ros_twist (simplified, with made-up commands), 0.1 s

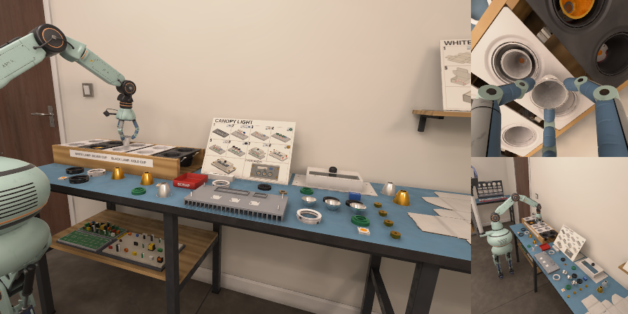R -110 -599 953, 11 -2 -99, 28 -96 5, 48, tips 0 -32 146, 27 16 146, -29 16 146. Base. Camera -1078 423 1150, 32 -92 -22, -94 -33 3

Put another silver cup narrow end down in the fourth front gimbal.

twist: {linear: {x: 0.005, y: -0.006, z: -0.001}, angular: {x: 0.05, y: 0.29, z: 0.00}}
gripper: {position: 0.033}
thumb: {thumb_x: 0.000, thumb_y: 0.000, thumb_z: 0.000}
index: {index_x: 0.000, index_y: 0.000, index_z: 0.000}
middle: {middle_x: 0.000, middle_y: 0.000, middle_z: 0.000}
cmd_vel: {linear: {x: 0.000, y: 0.000}, angular: {z: 0.00}}
